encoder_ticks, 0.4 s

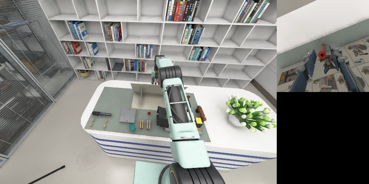R joints -9 72 -10 41 9 58 9, 762 60 128, 17 -2 -99, -12 -99 0, 39. Torso joints 384. Base. Camera 0 144 787, 69 7 -72, 11 -99 0
1945,2862,1931,2519,2150,2710,2151,39,384,0,0,2048

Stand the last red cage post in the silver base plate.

1945,2862,1931,2518,2150,2712,2151,8,384,0,0,2048
